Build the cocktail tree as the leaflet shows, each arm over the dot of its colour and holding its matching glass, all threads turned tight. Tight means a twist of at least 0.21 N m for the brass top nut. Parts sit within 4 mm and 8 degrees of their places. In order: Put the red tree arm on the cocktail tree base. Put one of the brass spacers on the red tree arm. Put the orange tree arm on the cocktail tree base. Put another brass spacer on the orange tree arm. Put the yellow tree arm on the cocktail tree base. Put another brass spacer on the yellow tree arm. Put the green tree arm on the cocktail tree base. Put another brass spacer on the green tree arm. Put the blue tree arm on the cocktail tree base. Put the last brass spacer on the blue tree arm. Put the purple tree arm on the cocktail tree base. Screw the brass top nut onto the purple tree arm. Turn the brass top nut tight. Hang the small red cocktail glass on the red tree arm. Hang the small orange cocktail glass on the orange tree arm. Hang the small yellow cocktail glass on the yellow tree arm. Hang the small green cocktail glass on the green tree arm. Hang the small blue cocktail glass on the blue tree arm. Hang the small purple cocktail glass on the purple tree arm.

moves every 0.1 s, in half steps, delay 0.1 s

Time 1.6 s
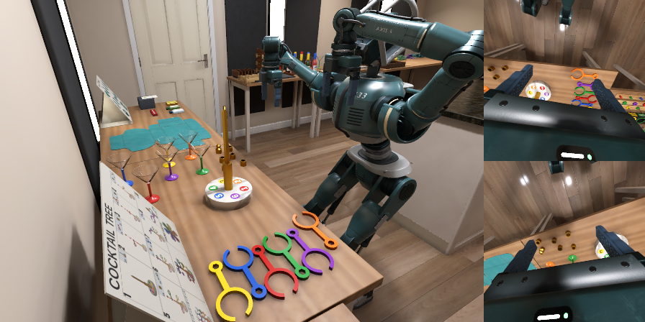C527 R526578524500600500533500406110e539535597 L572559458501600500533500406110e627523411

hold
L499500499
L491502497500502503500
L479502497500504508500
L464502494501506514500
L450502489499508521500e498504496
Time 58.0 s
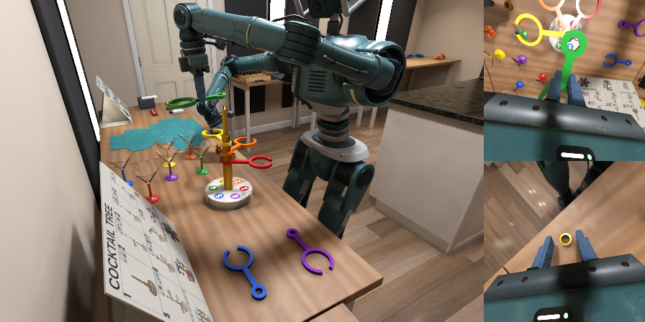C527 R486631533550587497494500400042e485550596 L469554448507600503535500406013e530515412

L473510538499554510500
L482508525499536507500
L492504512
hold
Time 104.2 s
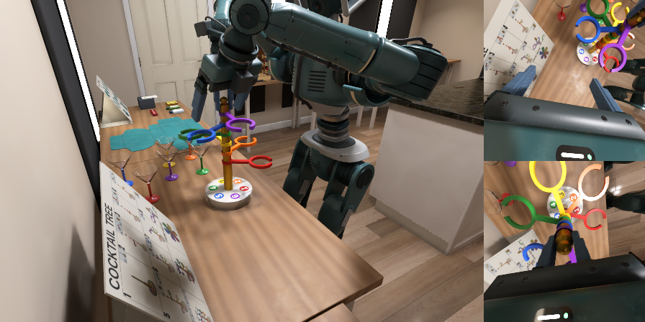C527 R484563456499600500593501536030e489489528 L485546391467587537575500566100e574525373

hold
R500500497500498500511
R500500497499490501500
R500502497499450501500
R500502500500408500500
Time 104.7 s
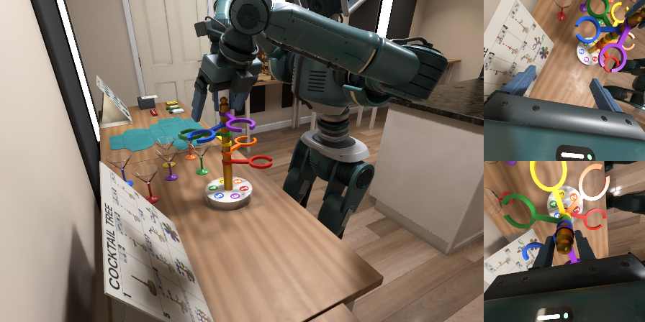C527 R483563455499600499592501539041e489489528 L485546391467587537575500566100e574525373

R499500501500386500500
R499500501500380500500
R500500500500380500500
R501500499500380500500
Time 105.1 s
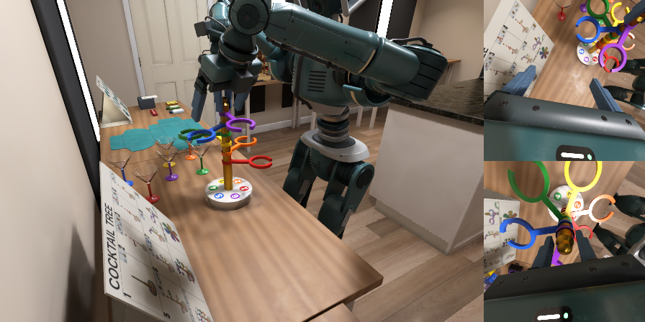C527 R483564455500600499540501592041e483495530 L485546391467587537575500566100e574525373

R500500500499380501500e483526501
R500500500499380501500
R501500501500380500500
R501500501500380500500
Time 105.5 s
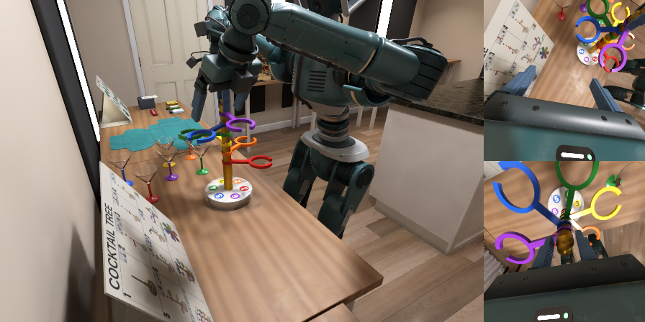C527 R483564455501600499455502589041e479502530 L485546391467587537575500566100e574525373

R500500500500380500500
R500500500499380501500e491520497
R500500500499380501500
R501500501500380500500
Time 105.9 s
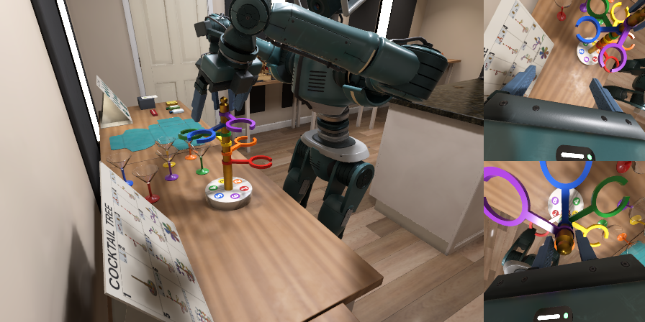C527 R484564455501600500403501522041e476507530 L485547391467587537575500566100e574525373

R500500500500380500500
R500500500500380500500
R500500500500380500500e496516496
R500500500500380500500
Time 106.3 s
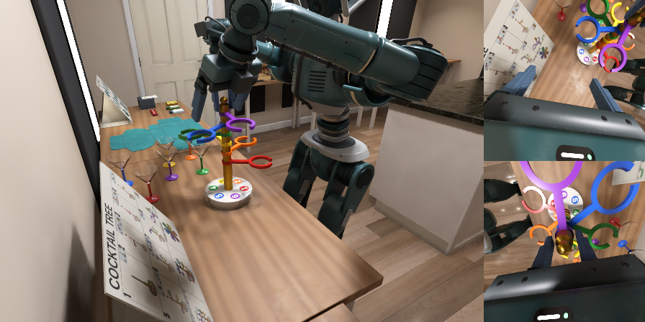C527 R484563455501600501421502439041e474513529 L485546391467587537575500566100e574525373

R500500500499382501500
R500502500499380501500
R499500501500380500500
R500500500500380500500e497510497
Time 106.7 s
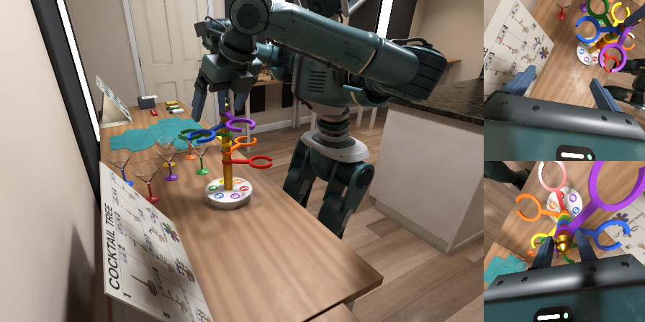C527 R484564455500600501496501400041e473516528 L485546391467587537575500566100e574525373

R500500500500380500500
R500500500499380501500
R499500499499382501500
R499500499500388500500
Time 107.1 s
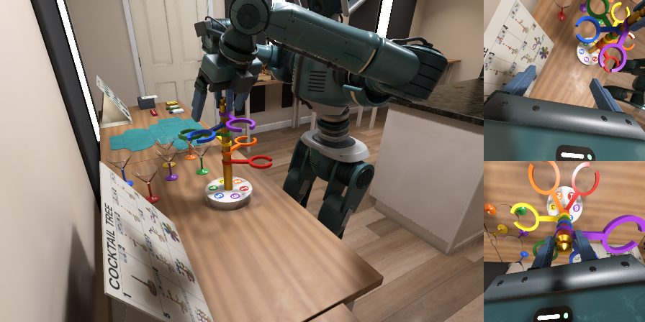C527 R484563455499600501574501433041e473519528 L485546391467587537575500566100e574525373

R500500500501428501500
R500500500500472500500
R500500500500496500500
hold
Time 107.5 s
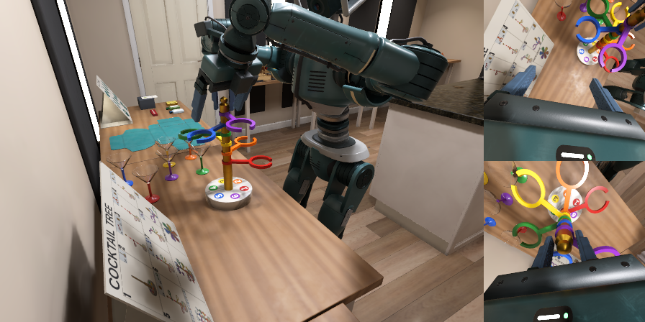C527 R483563455498600500598502481041e472522528 L485546391467587537575500566100e574525373

R500502500500502500460
hold
hold
hold
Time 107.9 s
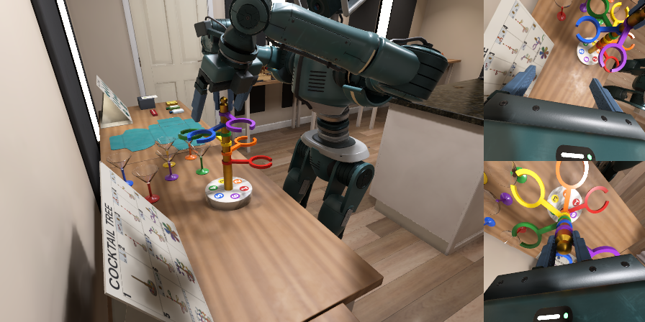C527 R483564455499600500598501480030e472522528 L485546391467587537575500566100e574525373

R500500500500508500500
R500500500500548500500
R500500500500592500500e503486503
R501500501500614500500
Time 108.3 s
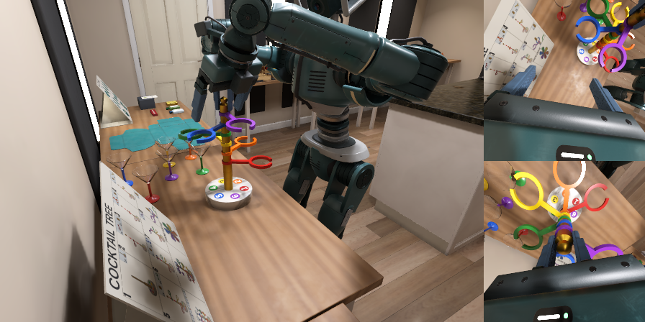C527 R483564455499600500594501467030e472521528 L485546391467587537575500566100e574525373

R501500501501620499500
R501500501501620499500
R501500501501620499500e506480503
R501500501501620499500
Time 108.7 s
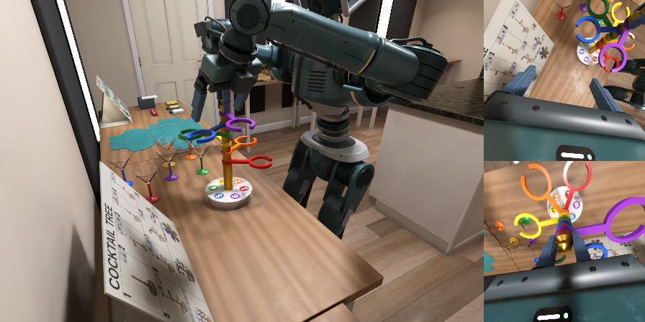C527 R483564455499600501537501407030e473518528 L485546391467587537575500566100e574525373

R503500500501620499500
R503500500501620499500
R503500500501620499500
R501500499501620499500
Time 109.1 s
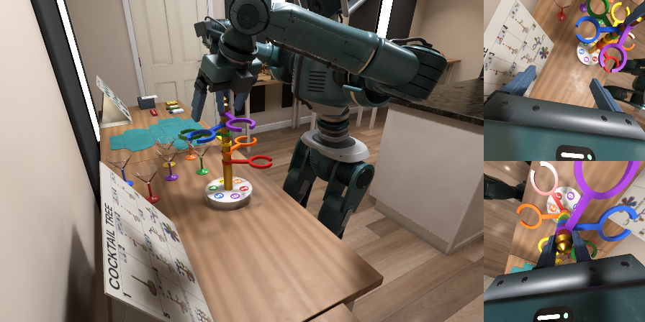C527 R483564456500600501452501412030e474514529 L485546391467587537575500566100e574525373

R501500499501620499500e509476503
R501500499501620499500
R501500499500620497500
R501500499500620497500
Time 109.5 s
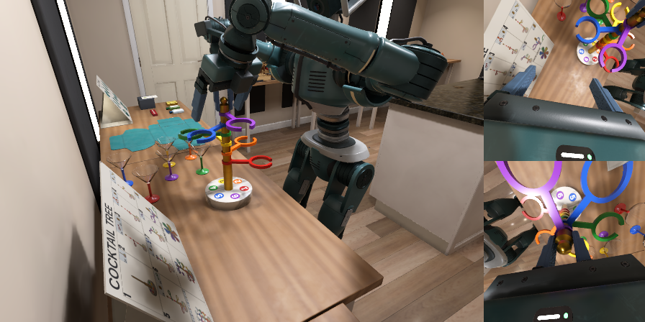C527 R483564456501600500402501481030e475510529 L485546391467587537575500566100e574525373

R500500497500620497500
R500500497500620497500e513472501
R500500497500620497500
R500500497499620499500
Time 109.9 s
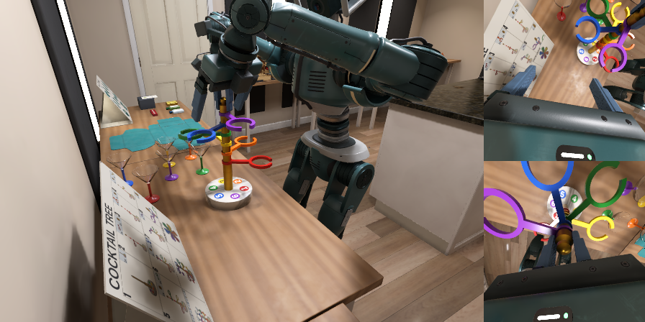C527 R484564456501600500423501563030e478505530 L485546391467587537575500566100e574525373

R500500497499620499500
R500500497499620499500
R499500499500620500500
R499502499500620500500e524466495
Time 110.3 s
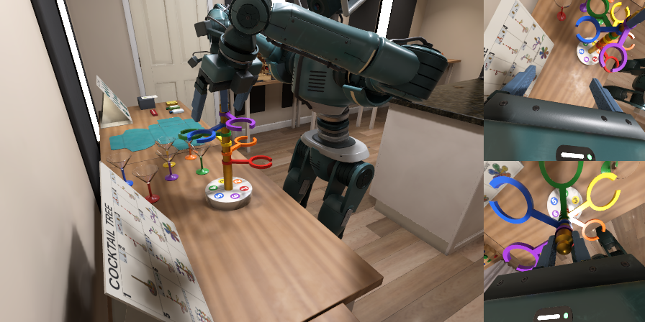C527 R484564456500600499499501600030e481499530 L485546391467587537575500566100e574525373

R499502499500620500500
R499502499500620500500
R499502499500612500500
R499502499500572500500
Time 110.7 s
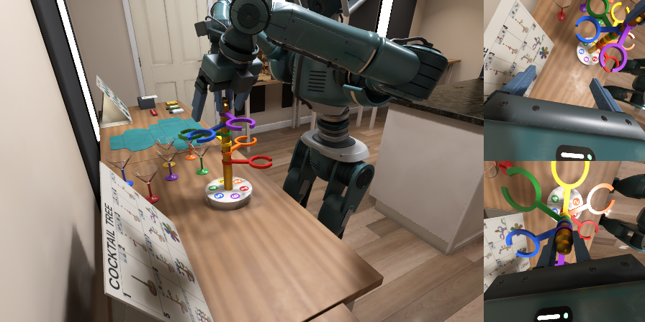C527 R484564455500600499577501564030e486492529 L485546391467587537575500566100e574525373

hold
hold
hold
R499502499501498501511
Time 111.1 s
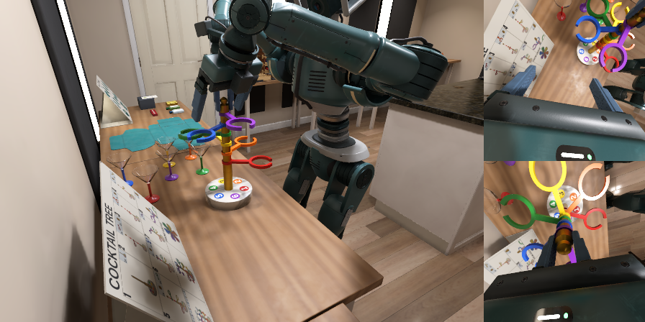C527 R484564455499600499593501537030e488490528 L485546391467587537575500566100e574525373

R499502499501490501500
R500500500500450500500
R500498500499408501500
R499500501499386501500
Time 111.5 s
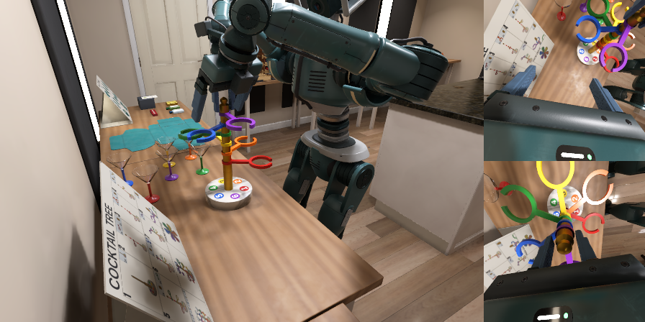C527 R484564455499600499582501558041e487491528 L485546391467587537575500566100e574525373

R500500500500380500500
R500500500500380500500
R500500500500380500500
R501500501500380500500e485524502
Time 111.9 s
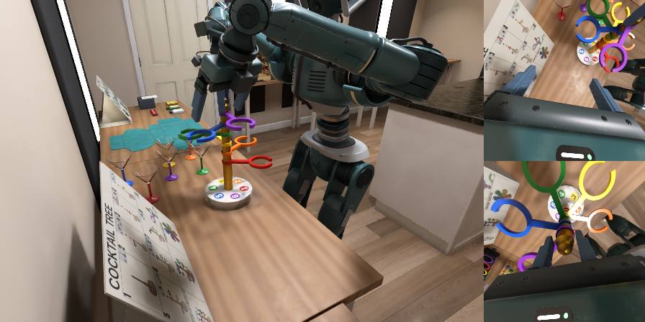C527 R483564455500600498508502600041e481498530 L485546391467587537575500566100e574525373

R501500501500380500500
R500500500499380501500
R500500500499380501500
R500500500500380500500
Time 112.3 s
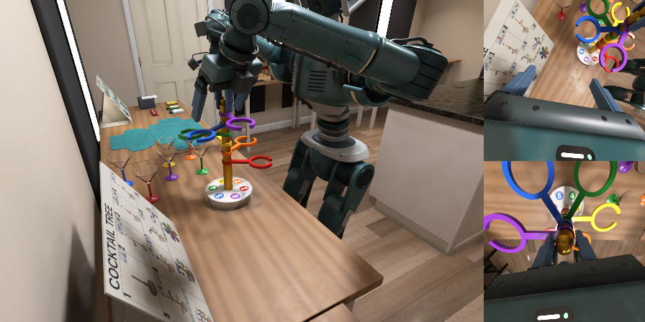C527 R484564455501600499428502570041e478504530 L485546391467587537575500566100e574525373

R500500500500380500500
R500500500500380500500e493520496
R500500500499382501500
R501500501499380501500
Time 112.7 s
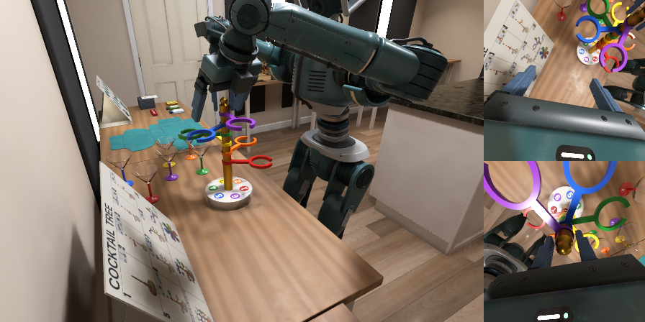C527 R483564455501600501401502490041e476509529 L485547391467587537575500566100e574525373

R501500501500380500500
R500500500500380500500
R499500499500380500500e496514496
R499500501500380500500
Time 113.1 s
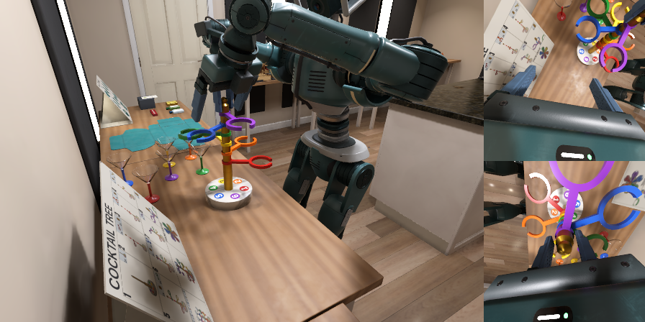C527 R484564455501600501444501417041e474514528 L485546391467587537575500566100e574525373

R500500500500380500500
R500502500499380501500
R500500500499380501500
R500500500500380500500e499508499
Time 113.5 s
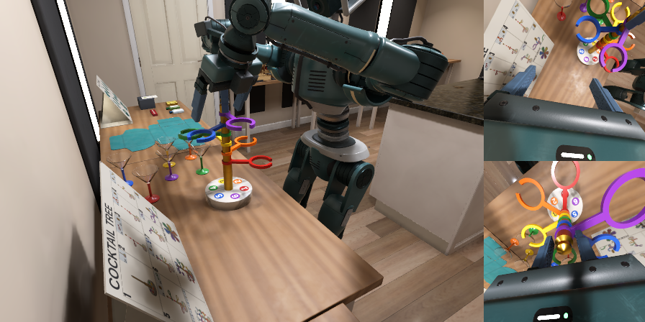C527 R484564455499600501518501402041e473518528 L485546391467587537575500566100e574525373

R500500500500380500500
R499500499500380500500
R500500500500388500500
R500500500499430501500
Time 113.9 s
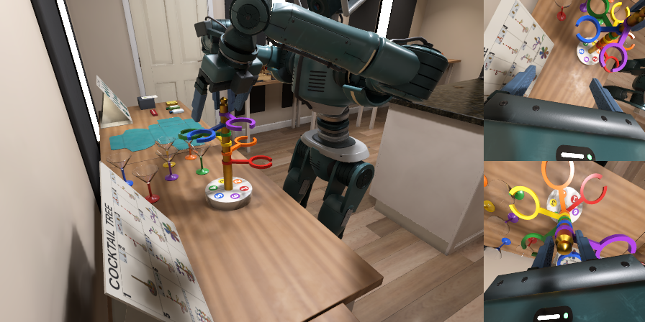C527 R483564455499600500592501460041e472520528 L485546391467587537575500566100e574525373

R500500500499474501500
R500500500500496500500
hold
R500502500500500500460
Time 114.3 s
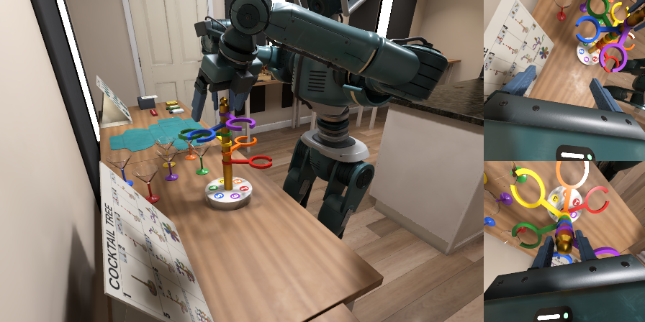C527 R483564456499600500598501480041e472522528 L485546391467587537575500566100e574525373

hold
R500500500
hold
R500500500500508500500
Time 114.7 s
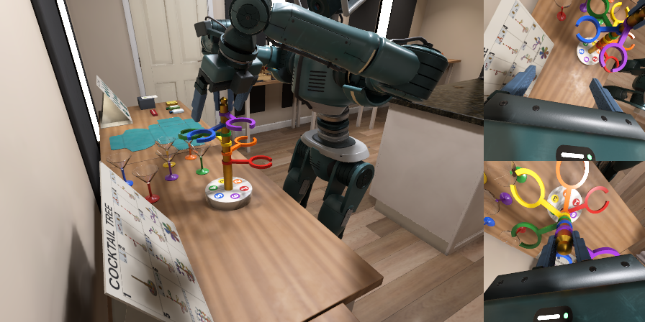C527 R483564455499600500598501481030e472522528 L485546391467587537575500566100e574525373

R500500500500546500500
R500500500501588499500
R500500500501610499500
R500500500501614499500e506480500
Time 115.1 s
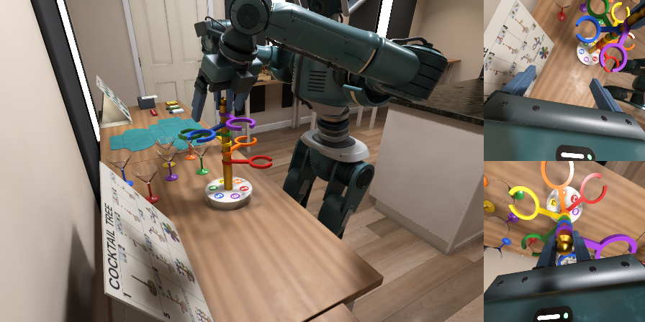C527 R483564455499600500581501442030e472521528 L485546391467587537575500566100e574525373

R500500500500614500500
R500500500500614500500
R500500500501614499500
R501500499501614499500
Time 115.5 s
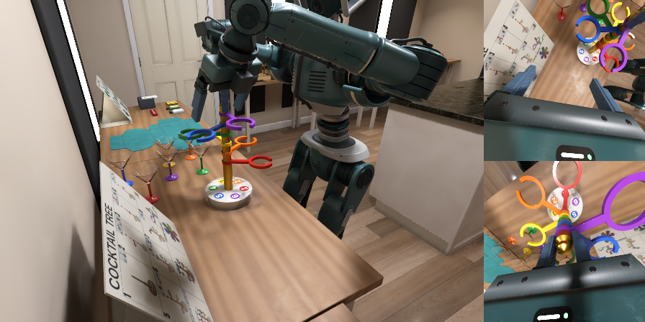C527 R483564456499600501511501401030e473517528 L485546391467587537575500566100e574525373

R501500499501614499500
R501500499501614499500
R501500499501614499500e507478501
R501500499501614499500
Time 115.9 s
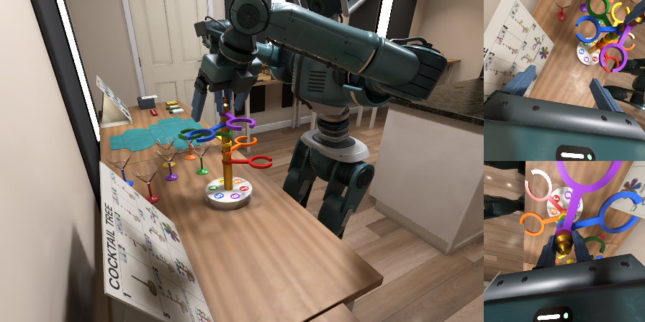C527 R483564456501600501434501425030e474515529 L485546391467587537575500566100e574525373

R501500499501614499500
R501500499501614499500
R501500499501614499500
R501500499500614497500
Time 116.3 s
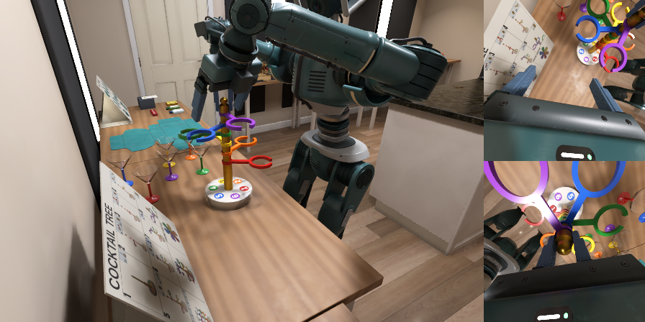C527 R483564456501600500401501488030e475510529 L485546391467587537575500566100e574525373

R501500499500614497500e511474502
R500500497500614497500
R500500497500616497500
R500500497499614499500
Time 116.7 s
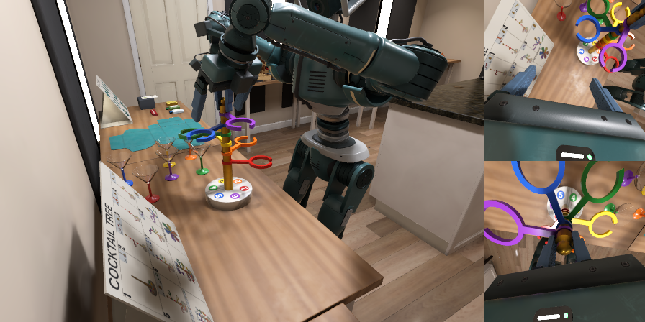C527 R484564456501600500431501573030e477505530 L485546391467587537575500566100e574525373

R500500497499614499500
R500500497499608499500
R500500497499570499500
hold
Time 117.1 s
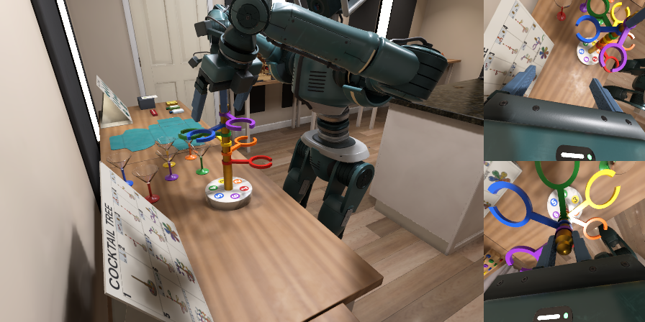C527 R484564456500600499502501600030e480500530 L485546391467587537575500566100e574525373

hold
hold
R500500497499542501500
R500500497499582501500e517474497
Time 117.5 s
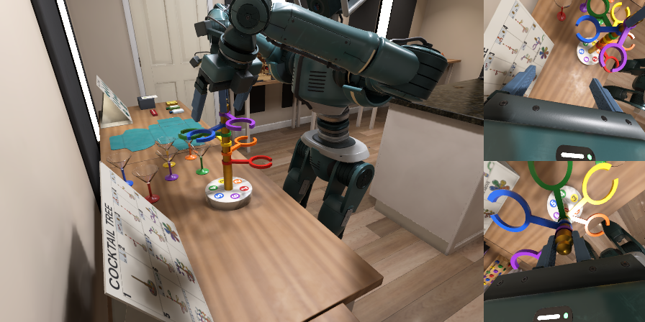C527 R484564456500600499510501600030e481500530 L485546391467587537575500566100e574525373

R500500497499600499500
R497500497499602499500
R496500499499602501500
R497500500499594501500
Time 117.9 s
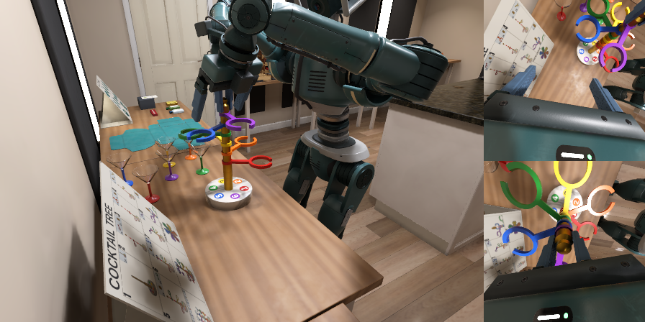C527 R484564455500600499572501569029e484495529 L486546391467587537575500566100e574525373

R497500500499560501500
R497500500499526501500
R500500500500498500500
hold
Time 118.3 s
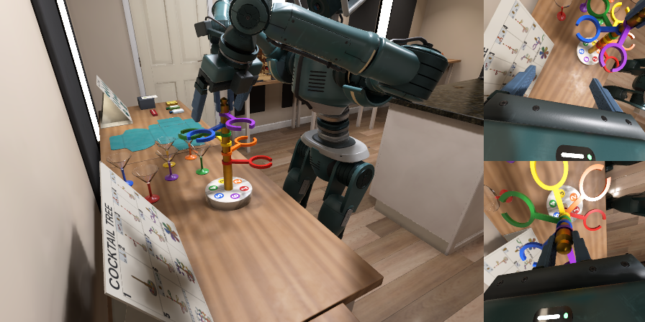C527 R484564455500600499592501540029e487491528 L485546391467587537575500566100e574525373

hold
hold
hold
R500500500500498500517
hold
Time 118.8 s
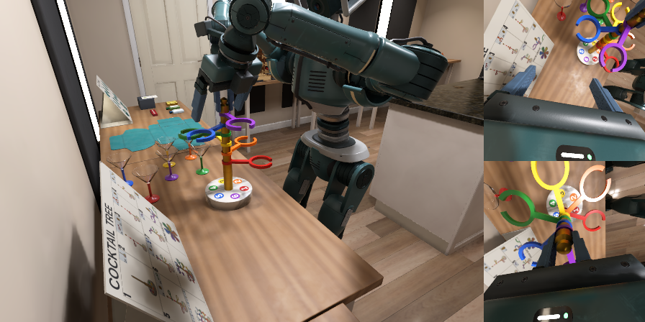C527 R484564455500600499591500542029e487492528 L485546391467587537575500566100e574525373

hold
hold
R500498500
R499478501
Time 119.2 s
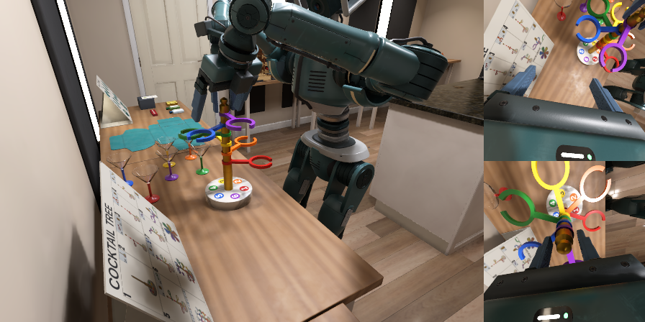C527 R484564455500600499591500542046e487492528 L485546391467587537575500566100e574525373

R496454502500498500500
R492440503501492501500
R486440503503486503500
R470458505506476503500
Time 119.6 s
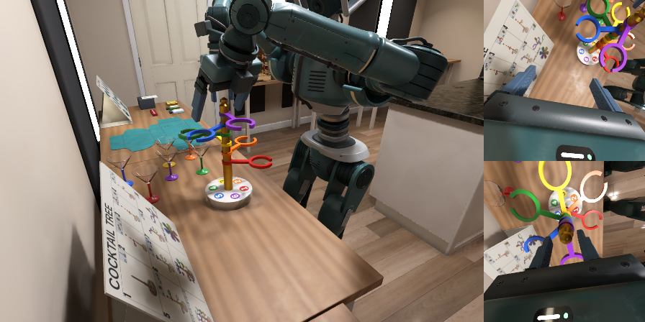C527 R483556456499600500589501545046e488490529 L485546391467587537575500566100e574525373

R455486507507466504540
R435514508510452507540
R418534509512440511540
R411550505510434512540
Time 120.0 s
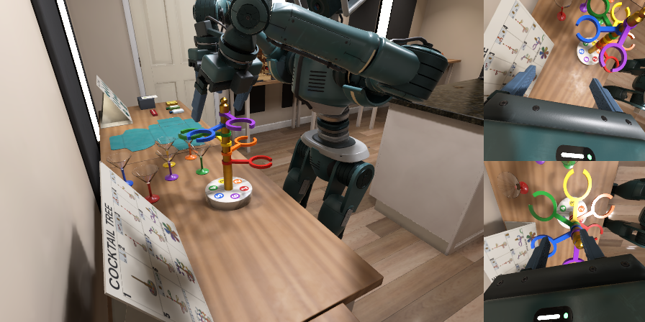C527 R471553457495600505572500570060e486492528 L485546391467587537575500566100e574525373

R409558500509430514535
R408564496506428517500
R406568495505430518500
R406570492503430517500
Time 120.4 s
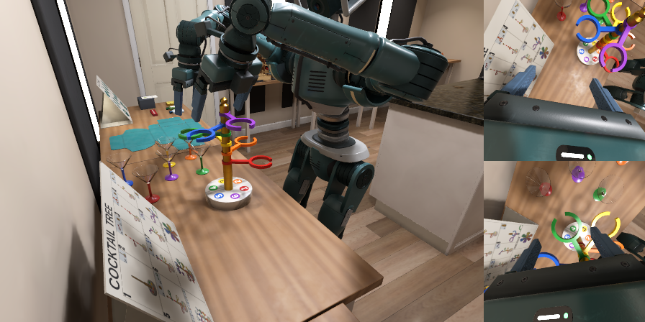C527 R452566457482598505528500596096e481501526 L485546391467587537575500566100e574525373

R408574491501428517500
R409576489498428517500
R410576488495430517500e476554514
R416576487494430519500
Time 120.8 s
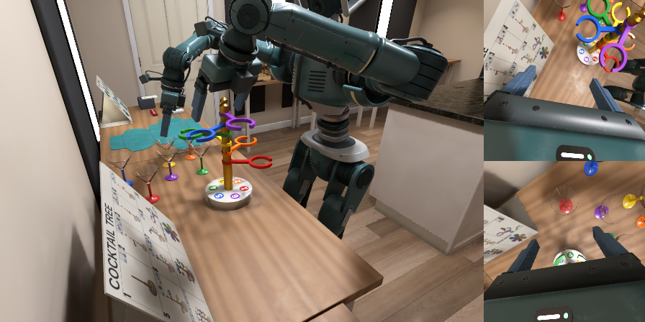C527 R433581455471595493477500597100e475513527 L485546391467587537575500566100e574525373

R422576487491430519500
R433578490486430517500
R443574491485434516500
R459562494488446513500
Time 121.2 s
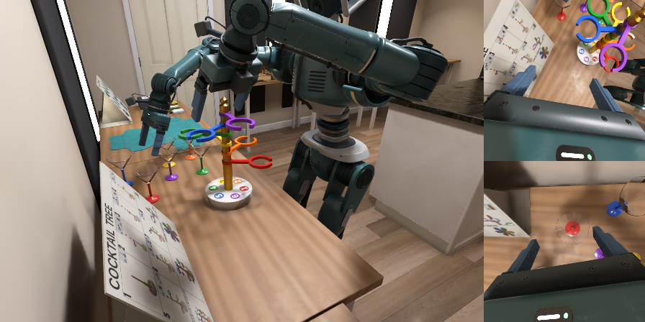C527 R417598453469591471432500573100e470527531 L485546391467587537575500566100e574525373

R473544494489460509500
R487522496492478506500
R494508500
hold
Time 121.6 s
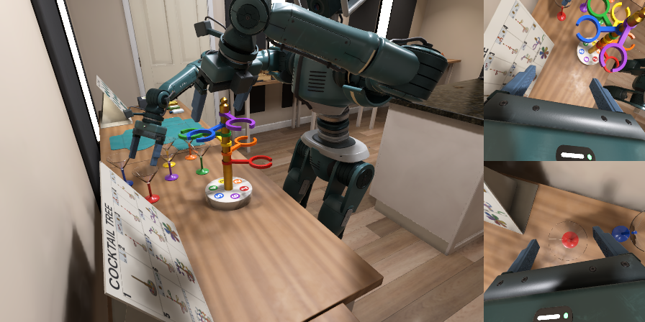C527 R412606452472587459416499555100e468539534 L485546391467587537575500566100e574525373

hold
R500518500
R500534503
R502544504
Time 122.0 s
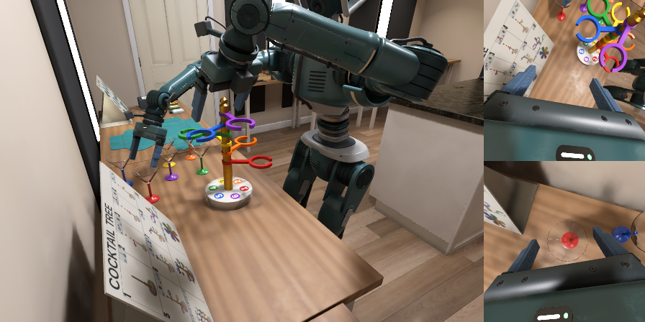C527 R412609452472587458416500555100e468539534 L485546391467587537575500566100e574525373

R500542503500500500497
R500536500
R500526500
R500512500
